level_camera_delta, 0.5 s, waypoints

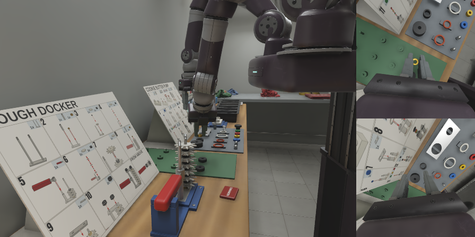R 53 159 1075, 0 100 1, 89 0 46, 41. L 76 223 864, -2 84 54, 100 1 4, 17. Base. Camera 326, 0 19 98, 100 2 0

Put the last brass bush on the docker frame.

R500500500500500500500 L467406345500489500495 B500500500
